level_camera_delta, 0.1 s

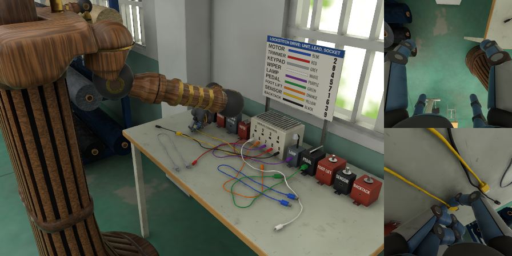R 6 829 1621, -32 91 27, -68 -42 60, 0, tips 0 33 125, 15 0 168, -1 -29 69, -15 0 169. L -582 478 1860, 0 100 0, 99 0 -14, 195, tips 0 110 179, 110 0 179, 0 -110 179, -110 0 179. Base. Camera 1640, -1 45 89, 100 2 0

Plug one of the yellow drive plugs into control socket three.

R499507502500500500500t500501498i485500489m501503491r515500489 L500500500 B500500500
